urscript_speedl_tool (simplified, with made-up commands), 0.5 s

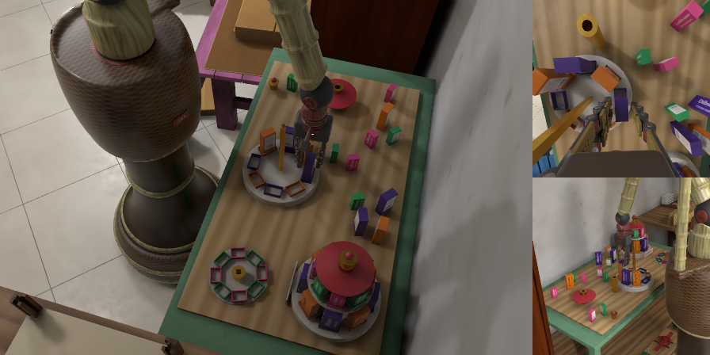R 124 1101 775, 2 100 0, 96 -2 -28, 38. Base. Camera 1986, 0 84 54, 100 0 0

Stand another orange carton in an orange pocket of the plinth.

speedl(in_tool([0.020, 0.015, -0.071, 0.00, 0.00, 0.03]), a=5)
rq_move(182)
set_base([0.000, 0.000, 0.000])
